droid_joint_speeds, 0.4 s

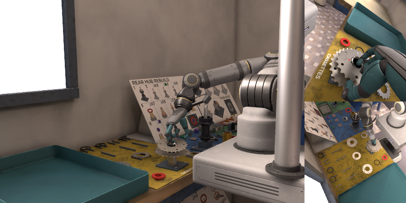R joints 90 72 89 137 -48 54 -37, 310 50 879, -21 0 -98, 27 96 -6, 25, tips 13 13 91, 13 66 92, 5 36 62. Torso joints 531. Camera -255 859 1147, 64 -76 -13, -77 -64 -1

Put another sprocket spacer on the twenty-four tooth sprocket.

[0.11, 0.04, 0.11, -0.03, 0.03, 0.05, -0.10, 0.70, 0.000, 0.000, 0.000, -0.001, -0.003, 0.000, 0.000, 0.000, 0.000, 0.000]
